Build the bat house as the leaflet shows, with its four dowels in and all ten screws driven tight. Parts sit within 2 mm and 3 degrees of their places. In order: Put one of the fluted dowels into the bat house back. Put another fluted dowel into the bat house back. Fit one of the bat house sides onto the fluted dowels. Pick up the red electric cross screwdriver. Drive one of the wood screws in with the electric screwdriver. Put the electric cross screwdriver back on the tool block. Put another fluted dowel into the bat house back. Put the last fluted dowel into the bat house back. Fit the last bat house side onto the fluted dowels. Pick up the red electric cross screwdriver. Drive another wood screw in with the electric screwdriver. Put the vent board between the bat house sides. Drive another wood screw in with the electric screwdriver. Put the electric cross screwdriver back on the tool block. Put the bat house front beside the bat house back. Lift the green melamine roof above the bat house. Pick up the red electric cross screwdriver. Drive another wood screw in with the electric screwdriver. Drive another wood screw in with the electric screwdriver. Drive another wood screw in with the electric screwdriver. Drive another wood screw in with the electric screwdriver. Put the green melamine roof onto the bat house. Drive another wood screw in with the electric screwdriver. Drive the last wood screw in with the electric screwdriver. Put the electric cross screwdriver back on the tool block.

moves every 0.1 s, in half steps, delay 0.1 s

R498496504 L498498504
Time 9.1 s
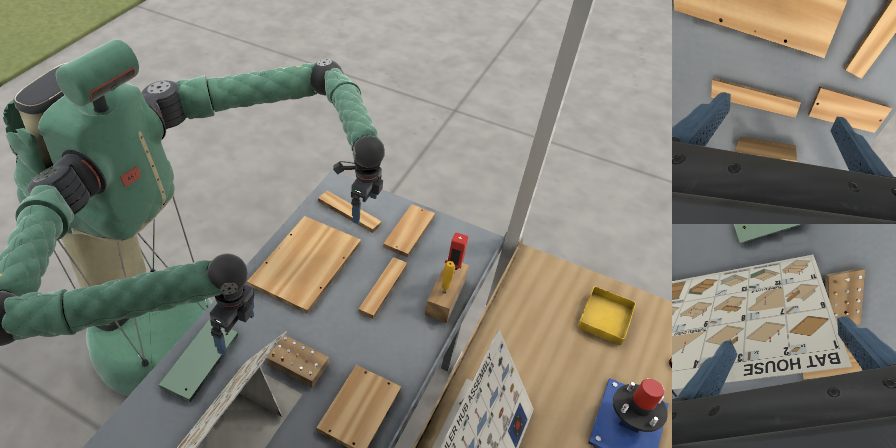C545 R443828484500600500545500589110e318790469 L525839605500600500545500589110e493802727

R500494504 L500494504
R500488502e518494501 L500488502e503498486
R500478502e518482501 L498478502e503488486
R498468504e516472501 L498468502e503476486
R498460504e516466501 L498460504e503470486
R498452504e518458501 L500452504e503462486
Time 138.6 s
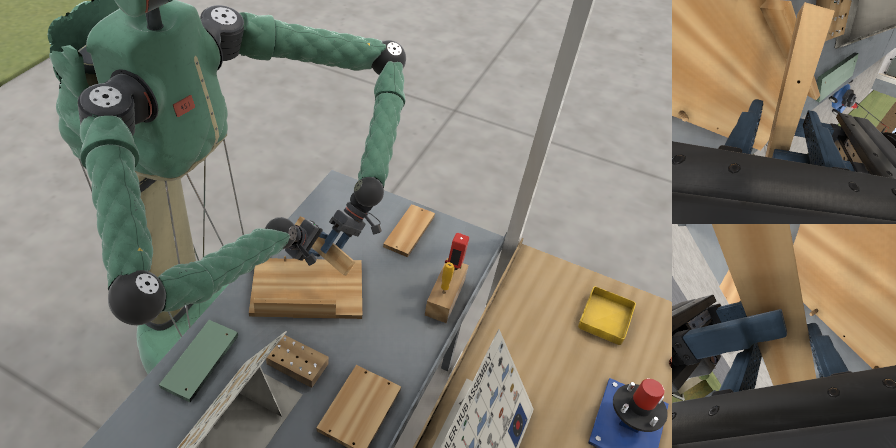C545 R495864590553571546446570454050e394776473 L498864583447571453446429455045e543785728

hold
L498498502500500500460
L498498502500500500460
L498498502500500500460
L498498502500500500476
hold
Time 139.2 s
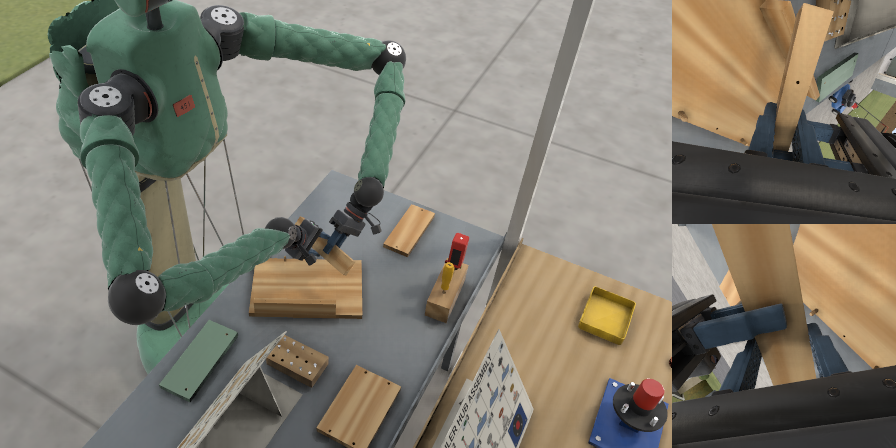C545 R495864590553571546446570454050e394776473 L498864583447571453446429455017e543785728

hold
hold
hold
R498496502500500498526
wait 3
R494494500
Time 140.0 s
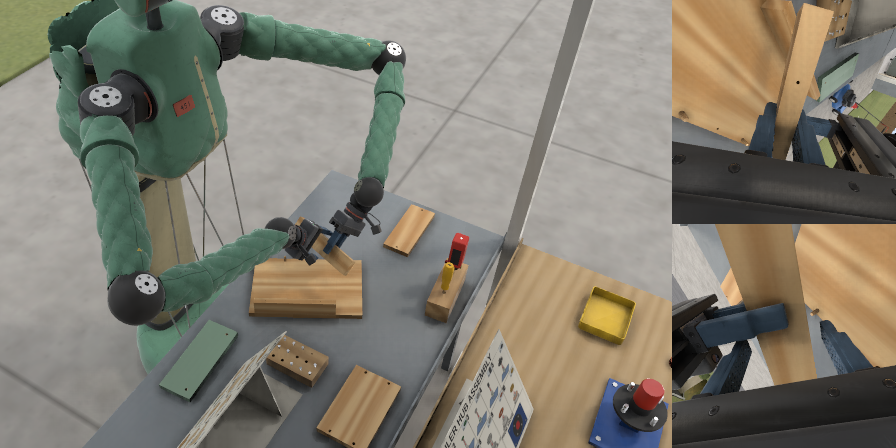C545 R495863591554571546447571454076e393777473 L498864583447571453446429455017e543785728

R486486493
R477470483
R466454472500500502500e473444484
R469450452496500506500e473426484 L496496502504496498500
R488462427487500515500e481426487 L492500508508490496500
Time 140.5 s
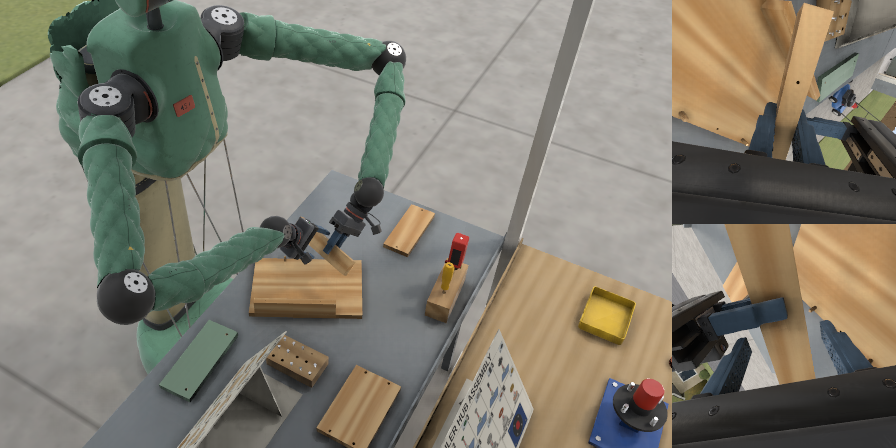C545 R491858587554571546446571454076e388772471 L498864583447571453446429455017e543785728

R511480409481500525500e506428496 L487506513517482491500
R528490397474500531500 L481512521527472488500
R539494388470500534500 L476514527535462484500
R539496386470500536500e565418518 L474516533539460482500e509474456
R539496386470500536500e567434522 L472516534539458480500e502506462
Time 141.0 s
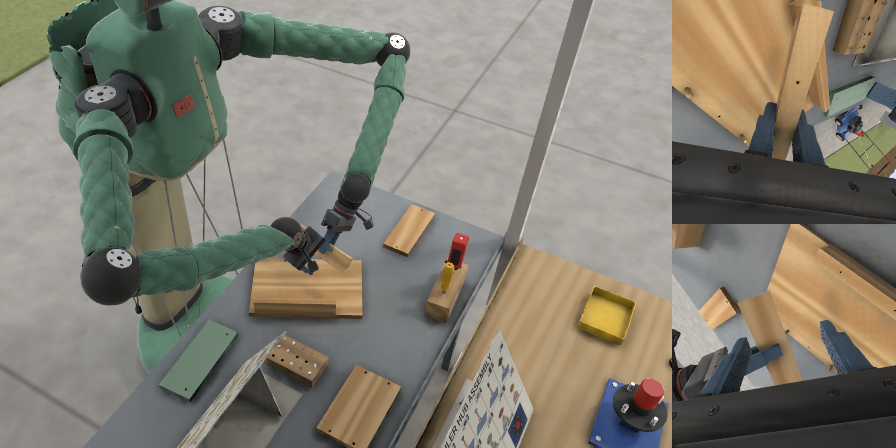C545 R494853563538587531434549443076e388752469 L494867587462582458452443433017e546774723

R539494384470500536500e569448524 L468516536541456480500e503510452
R537492388470500536500e571460526 L468514536543454480500e504502432
R530492402474500531500e570472528 L466514536543454480500
R525494421477500525500 L466520538543454480500
R517494447483500517500 L472534532535462484500
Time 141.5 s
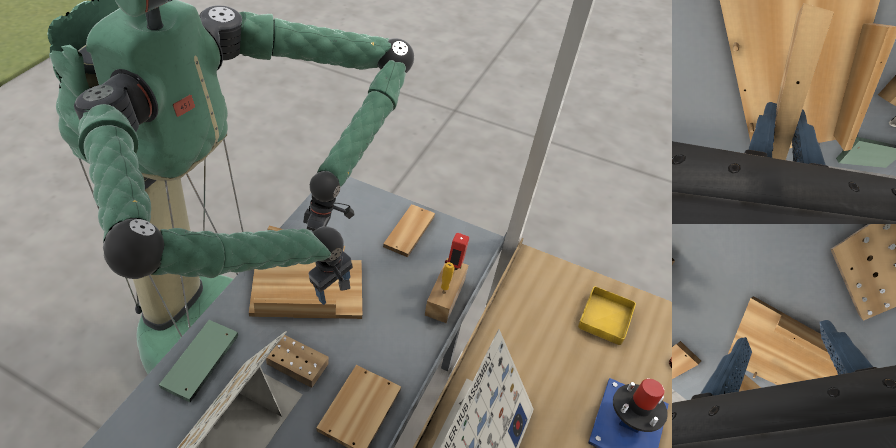C545 R504853534509599508425513436076e401738474 L487872595489598482478480405017e547774710

R510496469489500511500 L479548525527474488500
R505496486 L485546517516486493500
L493530510506494498500
L498514506
hold
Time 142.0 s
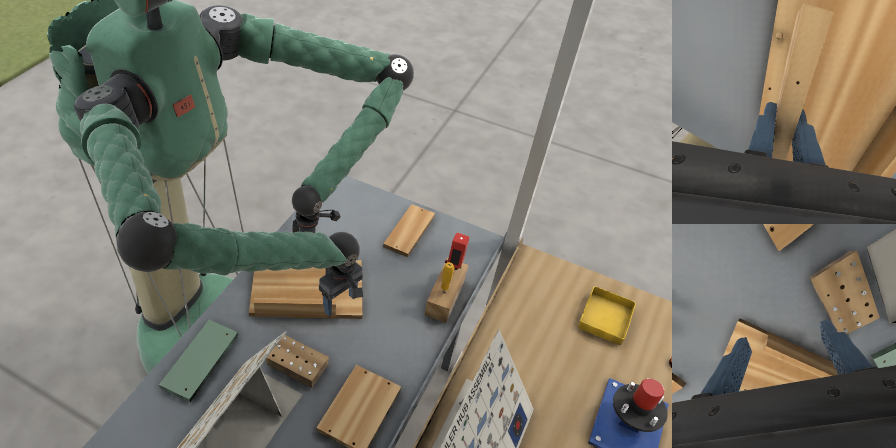C545 R506852526501600501424501435076e406735477 L483882600500600501498501400017e545779698

hold
hold
L499504512
L499512524
L498518528
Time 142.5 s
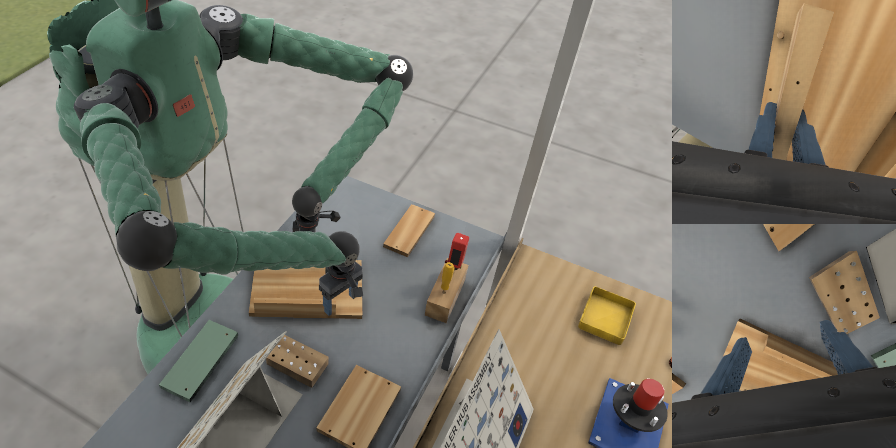C545 R506852526501600500424501435076e406735477 L483883601500600500498500400017e545780698

L499520524
L499520516
L500520506
L500520502
L498520502
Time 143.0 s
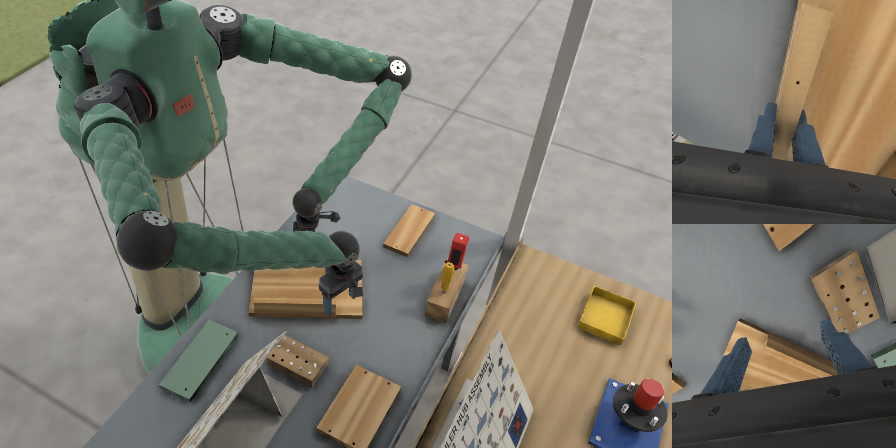C545 R506852526501600500424501435076e406735477 L483889605500600500498500400017e545783702

L498518502
L498522502
L498522502
L498520502500500500500
hold
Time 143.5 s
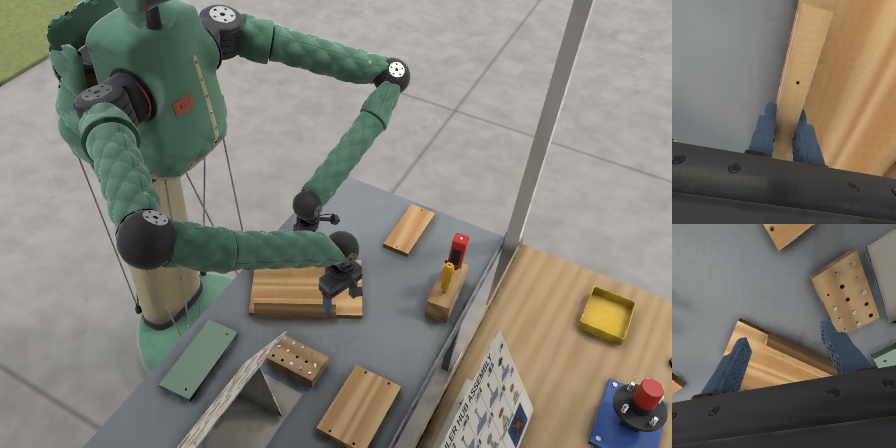C545 R506852526501600500424501435076e406736477 L483890605500600500498500400017e544784702

L498518502
L500498502
hold
hold
hold
L498496504
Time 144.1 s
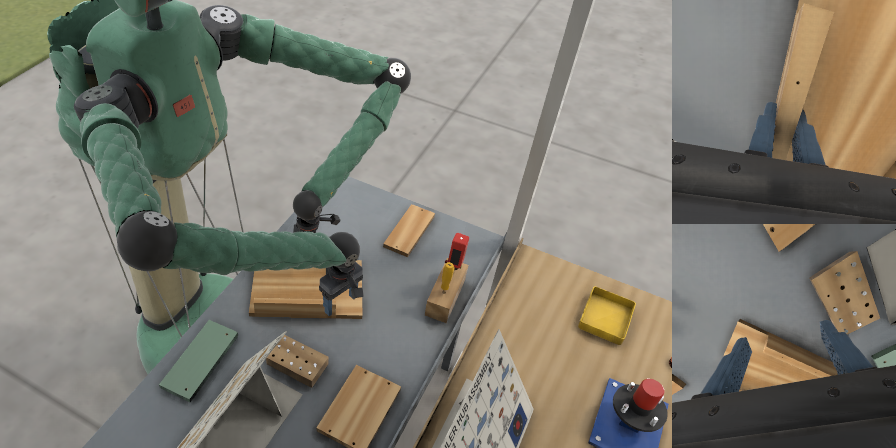C545 R507852526501600500424501435076e406736477 L483891605500600500498500400017e544785702

hold
hold
hold
R498498504500500500460 L498496502500500500514
R498498504500500500460
R498496502500500500460
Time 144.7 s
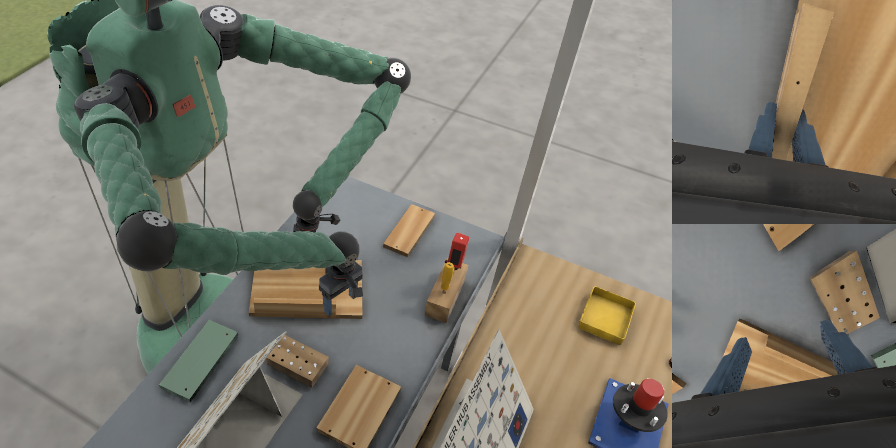C545 R506852526501600500424501435059e406736477 L483890605500600500498500400032e544784702

R500496502500500500460
R500498502500500500463
hold
hold
hold
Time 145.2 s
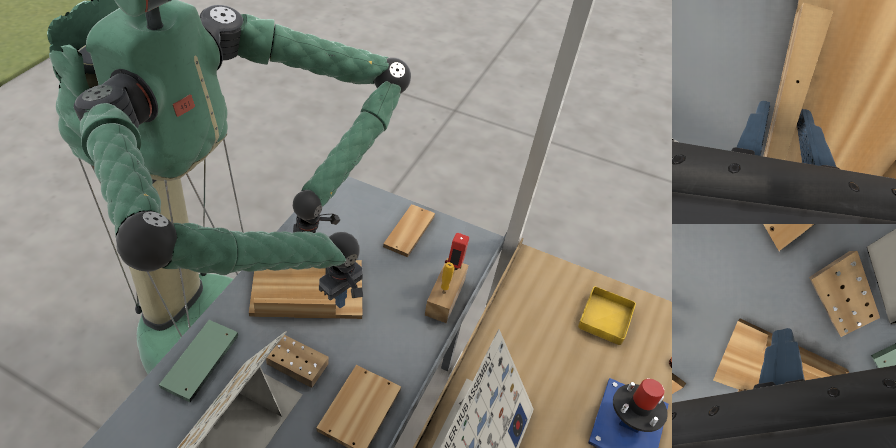C545 R506852526501600501424501435000e406736477 L483890605500600500498500400031e544784702

hold
R491498512498494500500 L498494502
R481500523498486500500 L498488502
R461506546500470500500 L500462502
R440510571500454500500 L504430502
R423514588500440500500e504510500 L530426502
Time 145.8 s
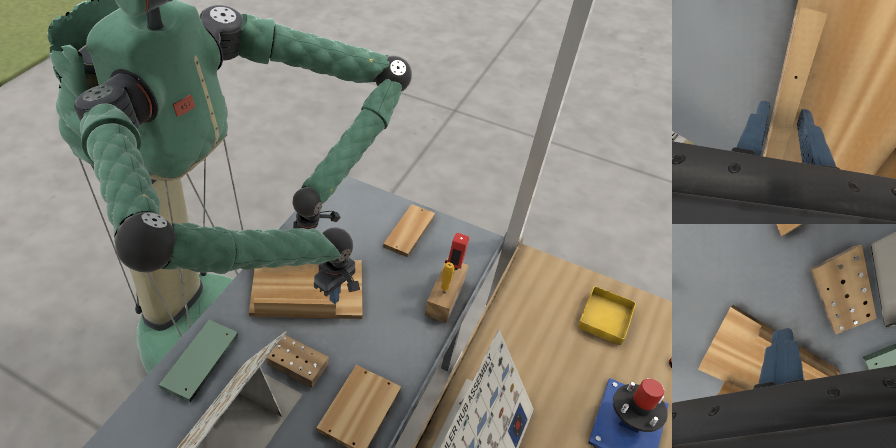C545 R501854532501600500435501424000e405736476 L483885605500600500498500400031e545783702

R414516599500432500500e498536496 L568446500
R412518605500430500500e498544494 L590474501
R412520603500430500500e514532503 L582498501
R412520603500430502500e529516510 L558512501
R410520603500430502500e533524512 L528522502
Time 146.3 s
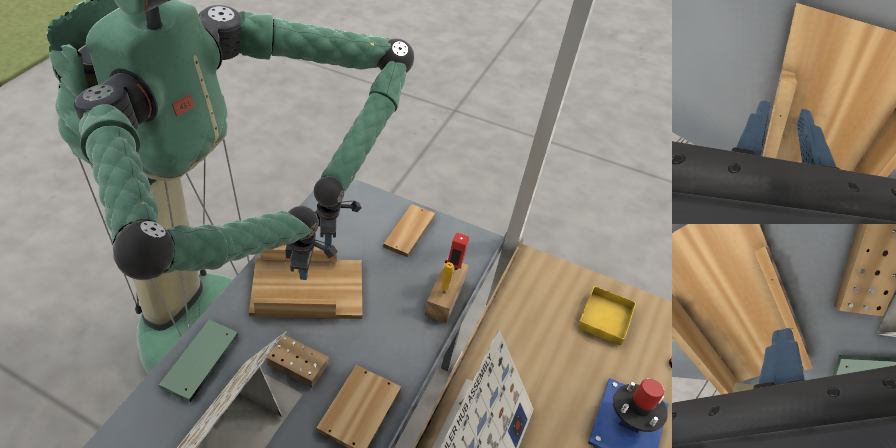C545 R479858557501600500490500401000e404741475 L500877605500600500498500400031e547773710

R414518601500430500500e524548505 L508520502
R418518595502430500500e531548512
R435520586502430502500
R458518576500430500500
R478518563500430500500e570500536
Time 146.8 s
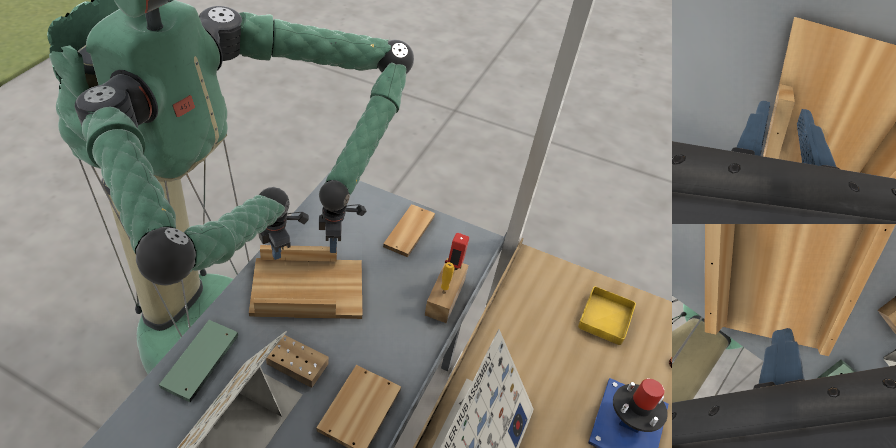C545 R459864580500600501550501414000e413749479 L502880605500600500498500400031e547774711

R491520556500430500500e556520529
R503518546500430500500e543532525 Le498502494
R505518544500430500500
R508518543500428500500
R508520543500430500500
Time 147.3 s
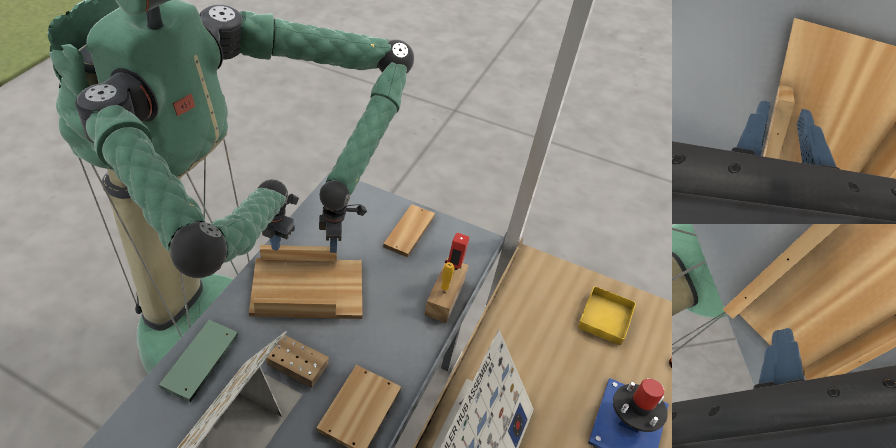C545 R459869593500600500592500461000e427753487 L502880605500600500498500400031e547774711

R510518543500430500500
R510518543500430500500e544520535
R508520539500438500500e533528526
R504526532502446500500
R503528520500462500500
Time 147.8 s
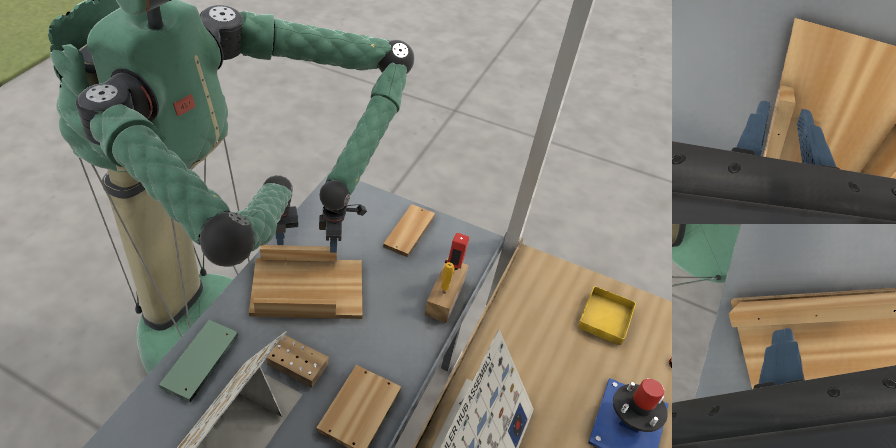C545 R461875604499600500598501520000e441756497 L502880605500600500498500400031e547774711

R499530510500480500500
R496520504
R496508500
hold
hold
